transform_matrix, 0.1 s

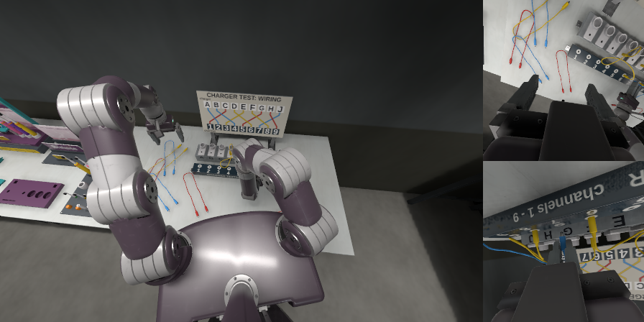R 443 -177 90, 77 -40 -50, 46 89 -1, 11. L 520 232 334, 0 0 -100, 0 -100 0, 94. Base. Camera 12 -9 905, 52 -8 -85, -15 -99 0
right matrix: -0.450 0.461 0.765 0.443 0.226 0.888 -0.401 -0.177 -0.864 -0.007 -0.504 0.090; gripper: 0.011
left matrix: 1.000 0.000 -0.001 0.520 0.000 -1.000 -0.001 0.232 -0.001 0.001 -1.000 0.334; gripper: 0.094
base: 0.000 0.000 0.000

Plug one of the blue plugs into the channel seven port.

right matrix: -0.451 0.458 0.766 0.442 0.228 0.889 -0.398 -0.178 -0.863 -0.005 -0.505 0.085; gripper: 0.000
left matrix: 1.000 0.000 -0.002 0.519 0.000 -1.000 0.000 0.232 -0.002 0.000 -1.000 0.335
